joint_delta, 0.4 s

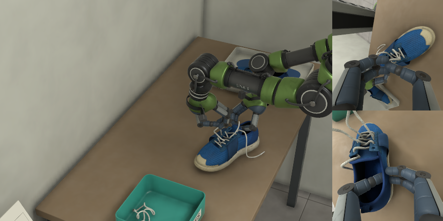R joints -11 9 57 56 -82 12, 485 15 54, 36 55 -75, 83 -56 -1, 1, tips 0 -11 128, 12 4 130, -12 9 132. L joints -6 13 77 2 -79 -153, 498 129 143, -46 -28 -84, 82 24 -52, 0, tips 0 3 128, 12 -6 132, -12 0 129. Torso joints 822. Base. Camera 23 1438 1213, 37 -72 -59, -89 -45 -1

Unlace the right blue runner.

R501498491500512478499t500515490i500490493m500485491 L518480552503465483500t500485489i500516490m500510493 B500500500
